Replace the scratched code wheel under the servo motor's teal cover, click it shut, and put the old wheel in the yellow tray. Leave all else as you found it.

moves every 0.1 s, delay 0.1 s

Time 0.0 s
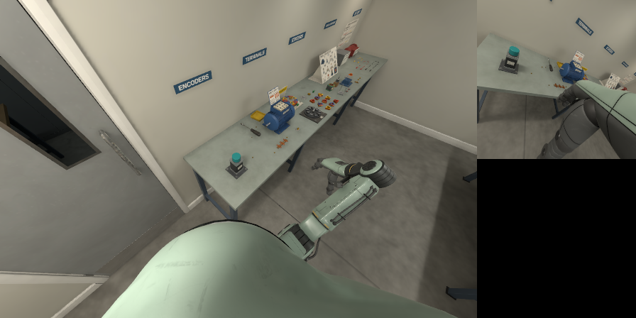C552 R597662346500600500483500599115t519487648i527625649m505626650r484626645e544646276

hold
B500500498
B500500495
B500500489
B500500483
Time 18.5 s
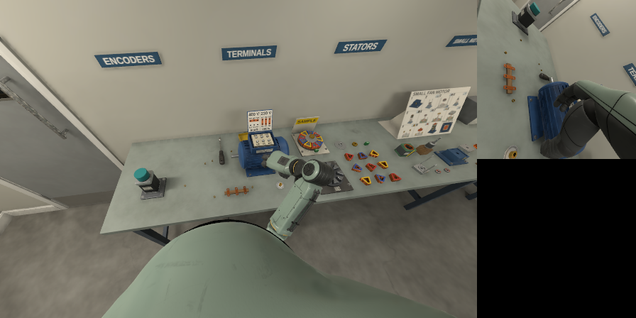C552 R538652353516591537422489562079t519507649i531605650m508605650r487548580e515660269

R447493496499492504500
R447493496500494505500
R446493495500496506500
R446493495500497506500
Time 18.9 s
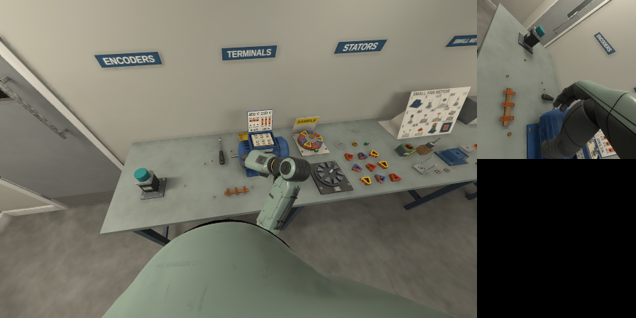C552 R514648352508592538416486552079t519507649i530605650m508605650r486548580e508661268

R446494495499499507500
R446494495499501508500
R446494495499502508500
R446494495499503509500
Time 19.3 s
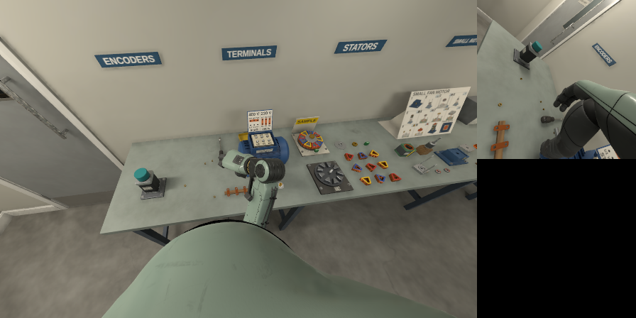C552 R490645350500593538417479551079t519507649i530605650m508605650r486548580e501663264

R447495496497505510500
R447495497495506512500
R447495498492508513500
R448495499490509513500
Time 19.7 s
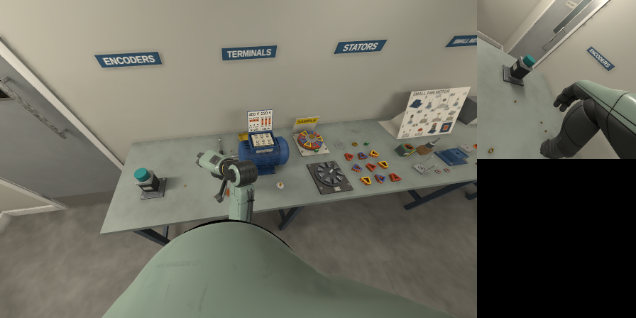C552 R466643349490593534424470558079t519507649i530605650m508605650r486548580e495664261

R451496500490509512500
R454497500489510512500
R456497501488511511500
R457497502488511510500
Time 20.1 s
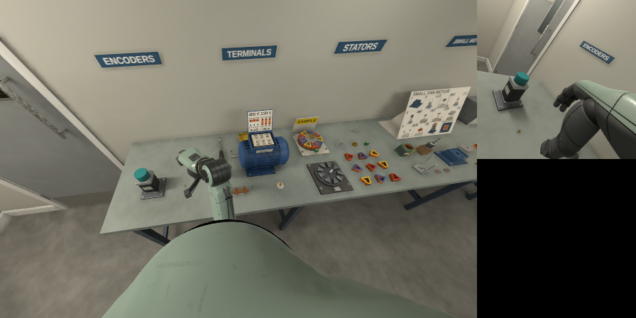C552 R444641348477595522439468572079t519507649i530605650m508605650r486548580e490663263

R459498503488512509500
R460498503488513508500
R461499503489513507500
R462499504489513506500
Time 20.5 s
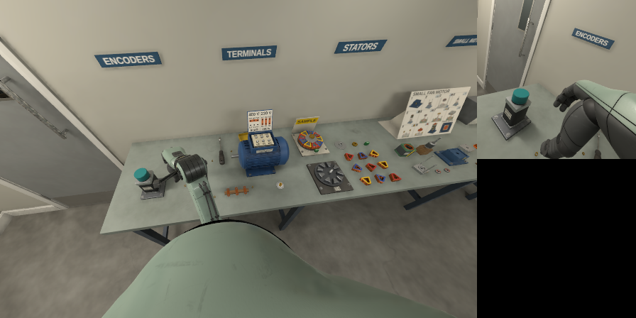C552 R425640348467594510457476587079t519507649i530605650m508605650r486548580e483661269

R462500505489514506500
R463500507490515505500
R464501508491515503500
R466503509491515502500
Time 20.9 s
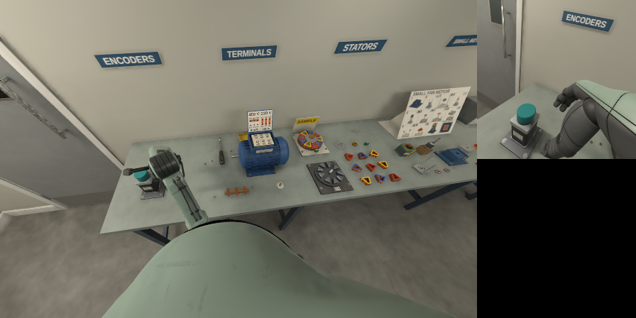C552 R408640351460592502479489597079t519507649i530605650m508605650r486548580e473658275

R473504508493513502500
R482504506496509502500
R492503503498505501500
R498501501
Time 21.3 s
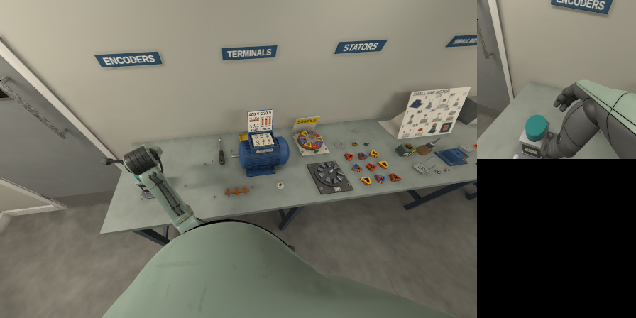C552 R396642354458591500498500600079t519507649i530605650m508605650r486548580e464654279

hold
hold
R494503500
R488507499
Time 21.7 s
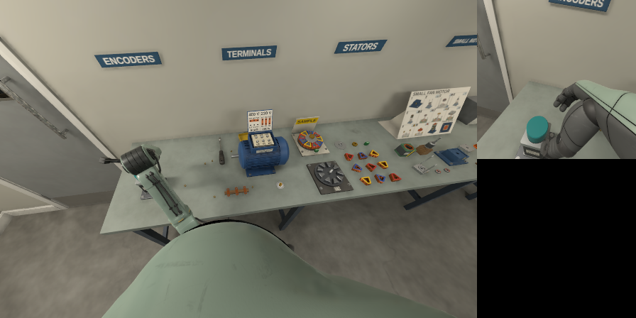C552 R395642355458591500500500600079t519507649i530605650m508605650r486548580e463654280

R485514499
R484521499501499500500t500502500i500499500m500498500
R486522499t500505500i500496500m500495500
R490519499
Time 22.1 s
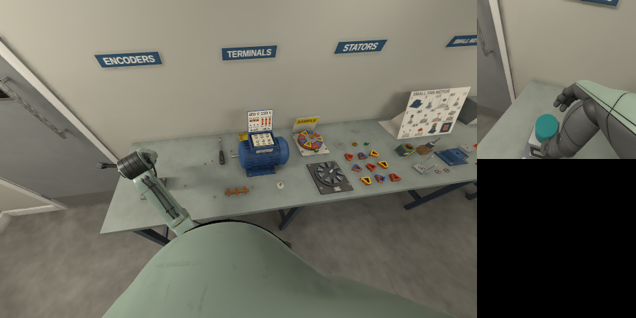C552 R388650354458591500499500600077t520508649i530604650m508604650r486548580e463654277

R493515500t500504500i500496500m500495500
R495512500t500504500i500496500m500495500
R497507500t500504500i500495500m500494500
Rt500504500i500495500m500494500
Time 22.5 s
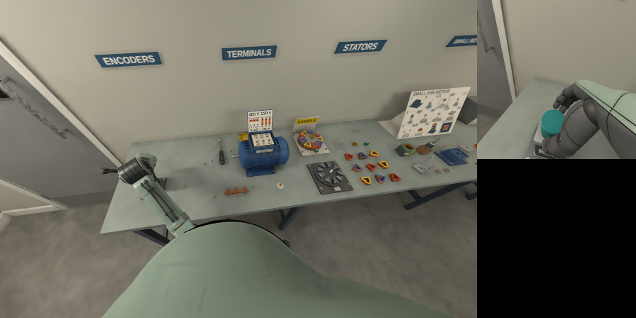C552 R385656354458591500499499600065t520514649i530599650m508597650r486548580e464656275

Rt500504500i500495500m500494500
Rt500504500i500495500m500494500
Rt500504500i500495500m500494500
Rt500504500i500495500m500499499
